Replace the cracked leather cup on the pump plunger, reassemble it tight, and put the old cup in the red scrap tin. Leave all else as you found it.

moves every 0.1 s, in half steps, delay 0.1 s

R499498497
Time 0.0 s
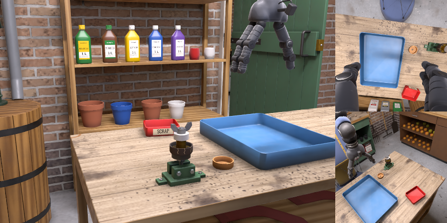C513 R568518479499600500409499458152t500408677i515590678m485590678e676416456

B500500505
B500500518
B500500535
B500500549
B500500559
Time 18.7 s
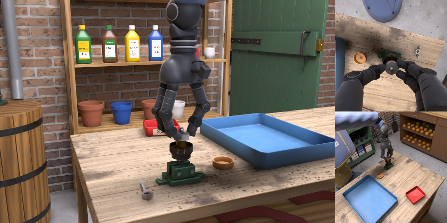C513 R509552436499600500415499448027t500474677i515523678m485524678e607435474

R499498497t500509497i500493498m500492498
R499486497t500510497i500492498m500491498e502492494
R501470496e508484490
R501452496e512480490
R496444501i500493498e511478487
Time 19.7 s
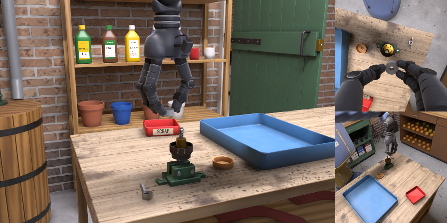C513 R500539442500600499415499448025t500475677i515522678m485523678e605429467

R434558542e437544499
R455578526e449554512
R476594515e460560522
R490602505e470562525
R499600497e476560525
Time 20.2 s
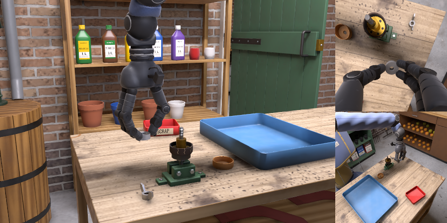C513 R484560452500600499415500448025t500475677i515522678m485523678e590440468

R501580496
R501556496
R502536494
R501520496t500507498i500495499m500494498
R501510498t500503499i500498499m500498499
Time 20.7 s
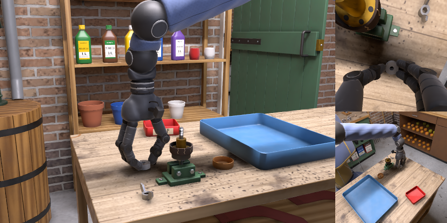C513 R484577452500600499415500448025t500475677i515522678m485523678e586452473

Rt500499500i500501500m500501500
Rt500498500i500502500m500502500
Rt500497500i500503500m500503500
R499500497t500496500i500504500m500504500
Rt500495500i500505500m500505500
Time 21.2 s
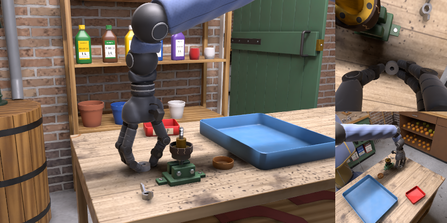C513 R485579452500600499415499448030t500473676i515525678m485526678e585453473

Rt500495500m500505500
R501496498t500494500i500505500m500506500
R501484498t500489500i500510500m500511500
R501464498t500494500i500506500m500506500
R501434498t500491500i500511500m500509500e510466484
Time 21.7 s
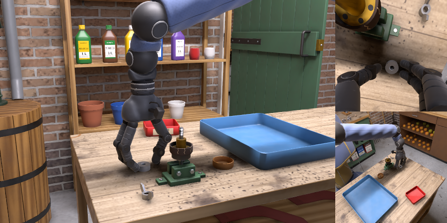C513 R484577452500600499415499448050t500462676i515534678m485536678e586452473

R501410496t500495500i500507500e514450478
R501396496e517448476
R504394495e520450475
R521402484e528450480
R540410470e541452487
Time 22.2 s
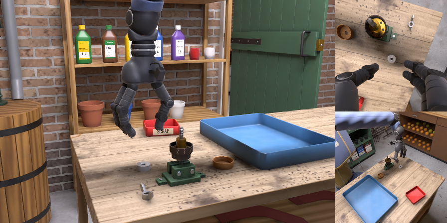C513 R486552452499600499415499448063t500456676i515542678m485542678e591439468

R564434457e553462500
R578460449e557474512
R582484444e553486519
R574506448e543500522
R546542466e515522524
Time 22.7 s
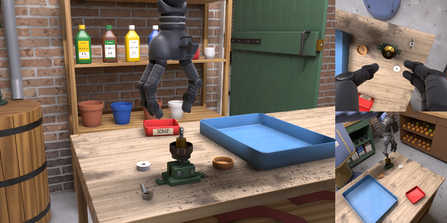C513 R504540439499600500415499448063t500456676i515542678m485542678e607428468

R519574483e486540527
R503582492e475548527
R501572496t500504500i500496500m500496500e479544522
R501550496t500512500i500488500m500488500e486532516
R501528496t500512500i500488500m500488500
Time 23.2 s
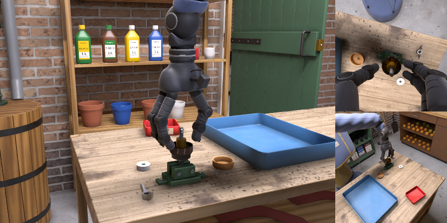C513 R509558436500600500415500448059t500458677i515540678m485541678e606436474

R501510498t500502500i500498500m500498500
Rt500504499i500498499m500497499
Rt500509497i500494498m500494498
Rt500511497i500492498m500491498
R501498496t500512497i500490498m500490498
R501484496
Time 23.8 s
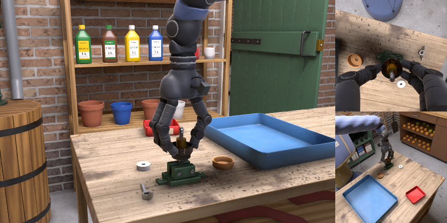C513 R509561436499600499415499448047t500465676i515534678m485535678e605439476

R499468497
R499450497i500491498
R501440498e514472486
R501436498e515468482
R498438499e514472484
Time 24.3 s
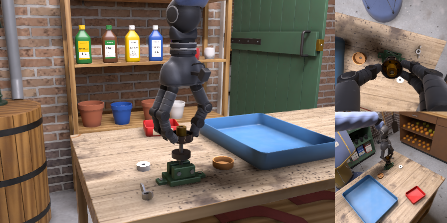C513 R509552436499600499415499448047t500465676i515534678m485535678e608434473

R497438514e515476486
R496446535e518480492
R494476566e513498505
R492512588e506518519
R490538594e499532525
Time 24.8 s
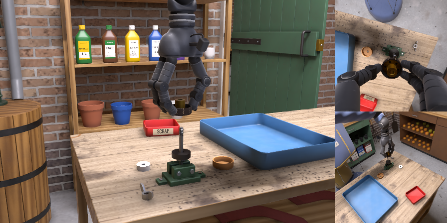C513 R508538445499600499415499448047t500465676i515534678m485535678e613428471

R492554587e494538528
R496574560e487548531
R497592531e480554531
R499604510e477558530
R500600500e475558527
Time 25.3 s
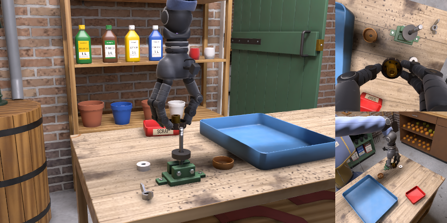C513 R506557465500600499415499448047t500465676i515534678m485535678e611439478

R501582496e479550522
R500560494e485540518
R499536496e490528511
R501522496t500509498i500493499m500493499
R501510496t500503500i500498500m500498500
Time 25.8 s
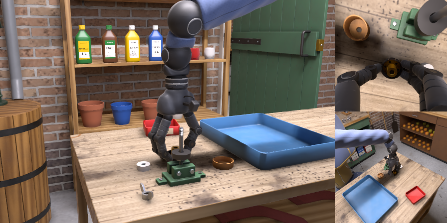C513 R506577465500600499415500448047t500465676i515534678m485535678e606450483

Rt500499500i500501500m500501500
R499502497t500498500i500502500m500502500
Rt500497500i500503500m500503500
Rt500497500i500504500m500504500
Rt500497500
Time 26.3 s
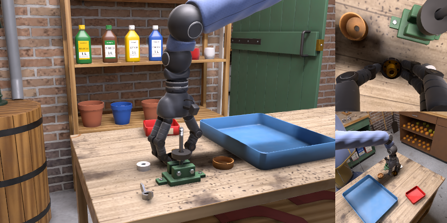C513 R506579465499600500415499448051t500462676i515536678m485536678e606451484

Rt500497500i500504500m500504500
R501496496t500495500i500505500m500506500
R501484496t500495500i500506500m500506500
R501466496t500497500i500503500m500503500
R503436497500498500500m500500501
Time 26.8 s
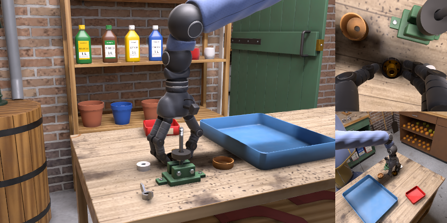C513 R506578465500600499415499448063t500457676i515542678m485543678e606451484

R510416497500492500500i500499500m500499500e523454483
R527422490501478498500
R543442486501464498500m500499500
R552468485500456500500
R557486484500452500500e546480502
